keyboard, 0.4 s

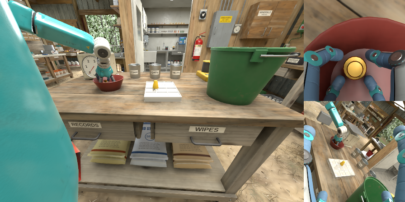R 334 -181 78, -77 7 64, 64 9 76, 126, tips 0 -73 123, 72 0 123, 0 72 123, -72 0 123. L -279 194 591, -28 86 42, 24 -36 90, 45, tips 0 29 123, 29 0 123, 0 -29 123, -29 0 123. Camera 226, 0 48 88, 100 0 0

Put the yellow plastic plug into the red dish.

L> d18 r59 s13 e1
